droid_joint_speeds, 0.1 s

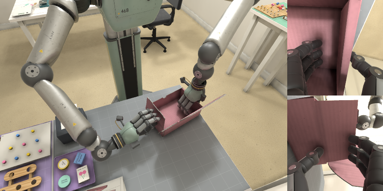R joints 53 46 -89 68 -3 74 51, 539 -127 95, -8 99 6, 1 -6 100, 50, tips 0 -34 144, 23 35 146, 0 34 146, -23 35 146. L joints 93 21 -116 95 -63 1 76, 514 93 20, 0 -3 -100, -5 100 -3, 52, tips 0 36 145, 23 -34 147, 0 -34 147, -23 -34 147. Torso joints 732. Base. Camera 846 -313 686, -58 27 -77, 45 89 -2

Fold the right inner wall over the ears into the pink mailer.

[0.51, 0.18, -0.49, 0.40, -0.28, -0.55, -0.11, 0.56, 0.000, 0.000, 0.000, 0.000, 0.000, 0.000, 0.000, -0.011, 0.002, 0.000, 0.000, 0.000, 0.00, 0.00, 0.00, -0.01, 0.00, 0.00, -0.01, 0.52, 0.000, 0.000, 0.000, 0.000, 0.000, 0.000, 0.000, 0.000, 0.000, 0.000, 0.000, 0.000, -0.001, 0.000, 0.000, 0.00]
